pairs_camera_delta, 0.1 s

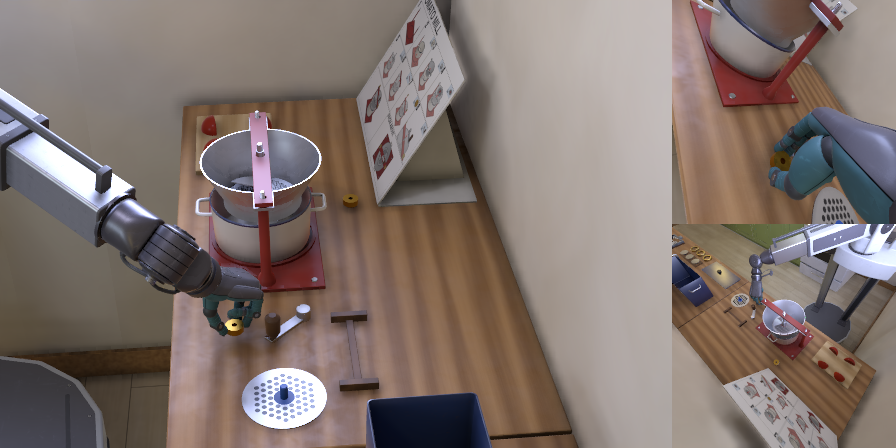R -164 157 1690, 0 82 58, 75 -38 54, 21, tips 15 27 122, 23 62 123, 6 65 123, -8 30 74, -17 31 65. Base. Camera 1142, 0 -81 -58

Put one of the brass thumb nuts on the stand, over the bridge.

position x=+15 y=-35 z=-18 rotation rx=+0.1 ry=+0.0 rz=+0.0 grip=-15 thumb thumb_x=+1 thumb_y=+10 thumb_z=-3 index index_x=-1 index_y=-4 index_z=-1 middle middle_x=+0 middle_y=-5 middle_z=-2 ring ring_x=+0 ring_y=-1 ring_z=-4 little little_x=+1 little_y=-1 little_z=-4 | base forward=+0 left=+0 turn_left=+0.0
